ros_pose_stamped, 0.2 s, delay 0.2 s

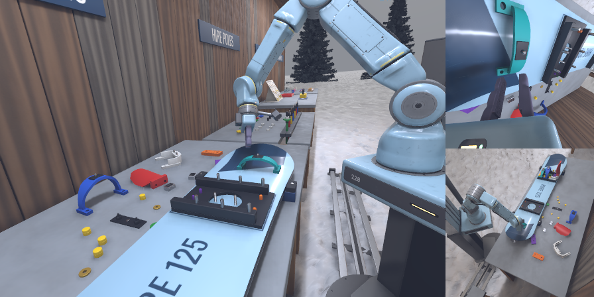R 451 -222 124, 21 48 -85, 22 83 52, 23. Base. Camera 715 425 325, -25 -92 -30, -96 28 -7
pose: {position: {x: 0.4506, y: -0.2221, z: 0.1241}, orientation: {x: 0.137, y: 0.953, z: 0.260, w: 0.073}}
gripper: {position: 0.0235}
base: {forward: 0.0000, left: 0.0000, turn_left: 0.000}

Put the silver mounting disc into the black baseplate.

pose: {position: {x: 0.4162, y: -0.2652, z: 0.1228}, orientation: {x: 0.370, y: 0.871, z: 0.323, w: 0.004}}
base: {forward: -0.0001, left: -0.0001, turn_left: 0.000}
